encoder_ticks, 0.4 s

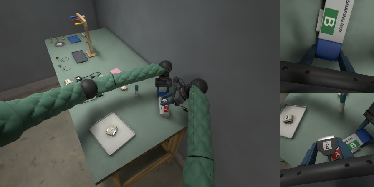R joints 65 -10 -58 50 -89 91 -79, 823 349 132, -46 52 -72, 74 67 1, 53. L joints 52 40 -41 64 -111 100 -108, 911 479 19, -13 -22 -97, -87 50 0, 56. Torso joints 743. Camera 415 -72 748, 35 61 -71, 88 -48 2
2792,1939,1393,2618,1036,3082,1144,53,2645,2502,1587,2771,781,3191,814,56,743

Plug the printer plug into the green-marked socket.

2792,1939,1393,2617,1036,3082,1144,43,2617,2519,1598,2828,784,3210,786,46,743
